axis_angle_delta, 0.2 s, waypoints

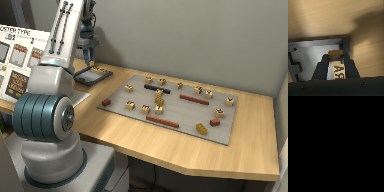R 663 214 65, 0 -1 -100, 97 -26 0, 29. Base. Camera -306 -354 503, 83 24 -51, 28 -96 2

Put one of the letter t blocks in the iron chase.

position: 0.4 0.5 -0.2; rotation: 0.46 -0.82 -0.33 0.3; gripper: 2.5
base: 0.0 0.0 0.0
